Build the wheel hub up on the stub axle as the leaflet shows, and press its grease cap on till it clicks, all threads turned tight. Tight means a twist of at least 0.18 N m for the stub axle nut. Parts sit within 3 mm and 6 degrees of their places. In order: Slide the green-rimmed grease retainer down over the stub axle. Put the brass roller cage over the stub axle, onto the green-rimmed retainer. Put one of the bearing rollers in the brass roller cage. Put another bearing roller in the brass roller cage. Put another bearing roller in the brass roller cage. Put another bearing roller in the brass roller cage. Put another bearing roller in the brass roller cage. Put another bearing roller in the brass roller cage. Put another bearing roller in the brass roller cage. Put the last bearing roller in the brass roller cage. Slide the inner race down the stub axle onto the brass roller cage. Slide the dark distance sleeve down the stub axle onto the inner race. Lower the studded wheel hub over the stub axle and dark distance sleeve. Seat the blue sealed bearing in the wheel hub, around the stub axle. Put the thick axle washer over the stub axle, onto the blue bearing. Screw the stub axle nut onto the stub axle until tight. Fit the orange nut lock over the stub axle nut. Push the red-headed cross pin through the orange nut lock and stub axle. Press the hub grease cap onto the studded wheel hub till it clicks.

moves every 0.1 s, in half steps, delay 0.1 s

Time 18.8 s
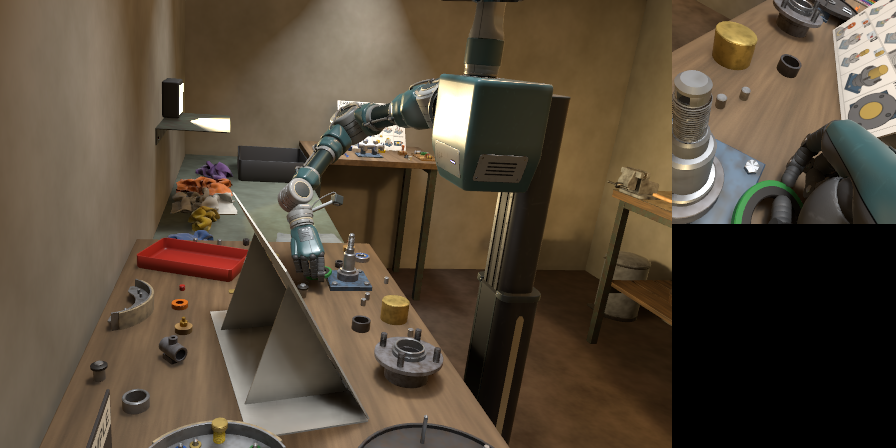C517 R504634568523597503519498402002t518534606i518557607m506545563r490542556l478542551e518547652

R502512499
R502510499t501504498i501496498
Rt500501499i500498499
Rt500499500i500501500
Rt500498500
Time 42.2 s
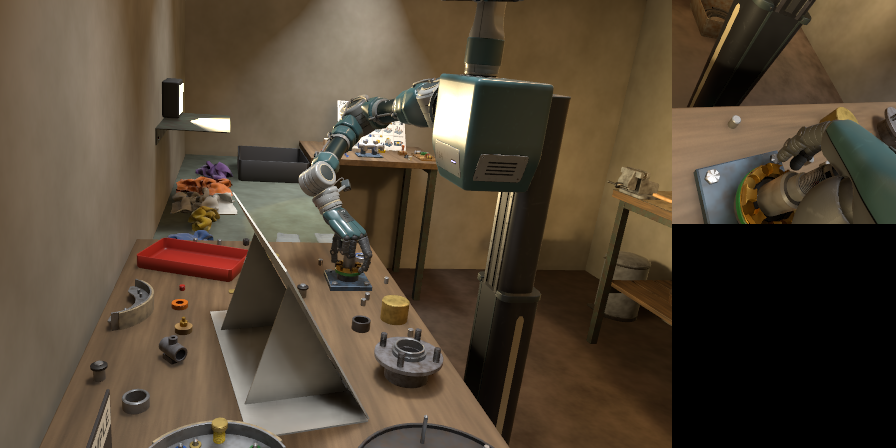C517 R521624578501600499581499441072t515503624i524590626m506590625r490540565l479538559e524541658

R504464498
R504446498
R504434498
R501428497
R504426498
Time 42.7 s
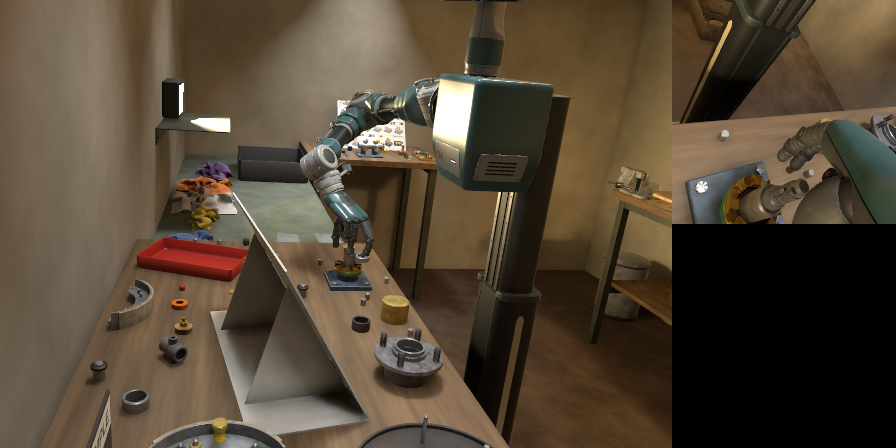C517 R521612578501600499581499441072t515503624i524590626m506590625r490540566l479539559e526538660

R504432498
R504442498
R502466499
hold
hold
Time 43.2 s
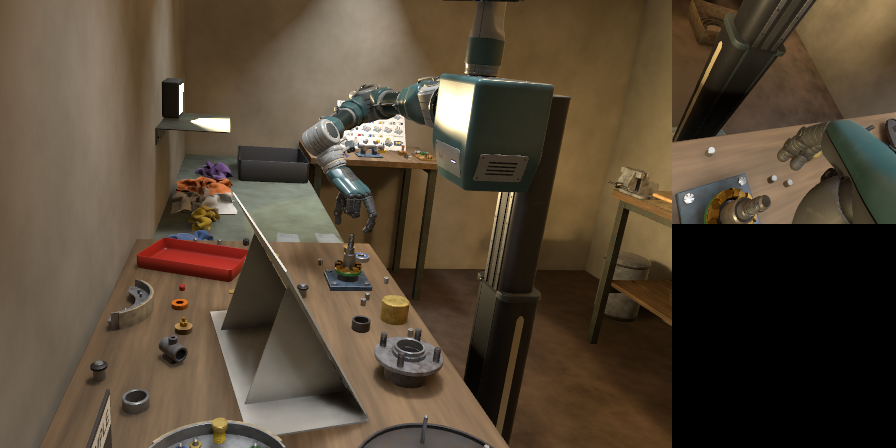C517 R521598578501600499581499441072t515503624i524590626m506590625r490540566l479539559e529533662

R503500497
hold
Rt501498500i499503500m500495499
Rt500494500i496508500m499478491
Rt500489500i493512499m499459470
